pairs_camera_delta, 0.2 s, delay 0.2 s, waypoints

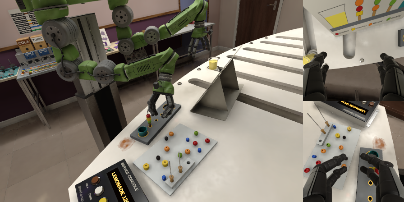R 38 59 780, -15 99 5, -88 -16 45, 34, tips 18 -25 147, 18 25 147, -18 25 146, -18 -25 147. L 305 -316 1103, 14 84 53, -78 42 -46, 126, tips 18 74 147, 18 -74 147, -18 -74 147, -18 74 147. Base. Camera 595, -14 -84 -52

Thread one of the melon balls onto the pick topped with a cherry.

R: position x=+43 y=+61 z=+10 rotation rx=-0.3 ry=+1.1 rz=-0.4 thumb thumb_x=+0 thumb_y=+0 thumb_z=+0 index index_x=+0 index_y=-1 index_z=+0 middle middle_x=+0 middle_y=+0 middle_z=+0 ring ring_x=+0 ring_y=+1 ring_z=+0 | L: position x=-1 y=+0 z=+0 rotation rx=-0.2 ry=-0.5 rz=-0.4 | base forward=+0 left=+0 turn_left=+0.0
